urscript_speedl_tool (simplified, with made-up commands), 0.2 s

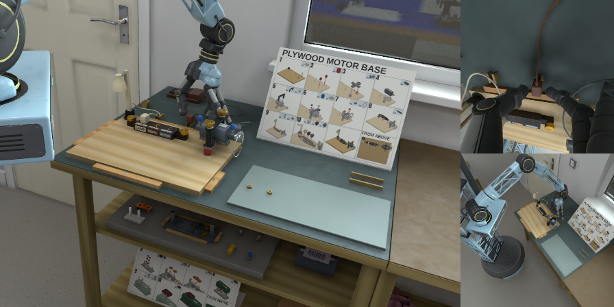R -76 574 1314, -23 96 -13, 91 16 -39, 32, tips 0 -29 176, 30 123 159, 0 26 178, -30 125 157. Base. Camera 615, 4 48 88, 100 -8 0

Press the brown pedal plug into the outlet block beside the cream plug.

speedl(in_tool([0.000, 0.000, 0.000, 0.00, 0.00, 0.00]), a=5)
rq_move(215)
set_thumb([0.000, 0.024, 0.000])
set_index([0.000, -0.006, 0.006])
set_middle([0.000, -0.024, 0.000])
set_ring([0.000, 0.000, 0.000])
set_base([0.000, 0.000, 0.00])
